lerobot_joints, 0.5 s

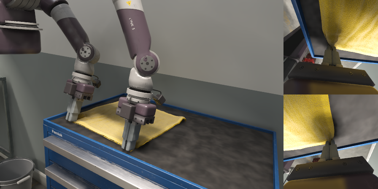R joints 65 47 46 65 -23 29 130, 185 -565 17, -21 -1 -98, 9 -100 -1, 5. L joints -71 77 12 48 23 50 -120, 161 -311 18, -31 -2 -95, 9 -100 -1, 5. Torso joints 942. Camera -176 -911 307, 72 63 -28, 67 -74 8
{"right_j1.pos": 65.2, "right_j2.pos": 46.6, "right_j3.pos": 46.0, "right_j4.pos": 64.5, "right_j5.pos": -23.3, "right_j6.pos": 29.3, "right_j7.pos": 130.3, "right_grip.pos": 5, "left_j1.pos": -71.0, "left_j2.pos": 77.2, "left_j3.pos": 12.1, "left_j4.pos": 48.4, "left_j5.pos": 23.2, "left_j6.pos": 49.5, "left_j7.pos": -120.1, "left_grip.pos": 5, "t1.pos": 942.5}

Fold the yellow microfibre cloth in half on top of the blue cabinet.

{"right_j1.pos": 65.0, "right_j2.pos": 46.1, "right_j3.pos": 46.4, "right_j4.pos": 64.9, "right_j5.pos": -23.3, "right_j6.pos": 29.1, "right_j7.pos": 130.7, "right_grip.pos": 7, "left_j1.pos": -70.9, "left_j2.pos": 77.6, "left_j3.pos": 11.7, "left_j4.pos": 47.8, "left_j5.pos": 23.1, "left_j6.pos": 49.9, "left_j7.pos": -119.9, "left_grip.pos": 7, "t1.pos": 942.1}
